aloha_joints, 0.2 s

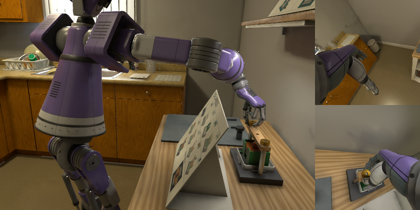R joints 67 86 -73 96 52 -88 114, 339 -584 1013, 1 2 -100, -15 -99 -2, 21, tips 13 29 125, 24 65 125, 6 64 124, -10 42 56. L joints 51 44 -23 121 43 -101 38, 463 227 1122, 0 0 -100, -100 0 0, 96, tips 15 12 123, 21 -106 124, 4 -106 125, -13 -107 122. Torso joints 529. Base. Camera -619 -858 1356, 75 59 -29, 62 -79 2
[0.892, 0.768, -0.405, 2.107, 0.742, -1.760, 0.657, 1.00, 0.015, 0.012, 0.123, 0.021, -0.106, 0.124, 0.004, -0.106, 0.125, -0.013, -0.107, 0.122, 1.178, 1.509, -1.268, 1.680, 0.915, -1.537, 1.987, 0.21, 0.013, 0.029, 0.125, 0.024, 0.065, 0.125, 0.006, 0.064, 0.124, -0.010, 0.042, 0.056, 0.529, 0.000, 0.000, 0.000]

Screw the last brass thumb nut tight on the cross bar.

[0.901, 0.769, -0.401, 2.113, 0.746, -1.767, 0.659, 1.00, 0.015, 0.012, 0.123, 0.021, -0.106, 0.124, 0.004, -0.106, 0.125, -0.013, -0.107, 0.122, 1.297, 1.357, -1.316, 1.463, 1.015, -1.789, 2.260, 0.06, 0.018, 0.043, 0.121, 0.023, 0.057, 0.123, 0.006, 0.058, 0.123, -0.010, 0.043, 0.056, 0.527, 0.000, 0.000, 0.000]
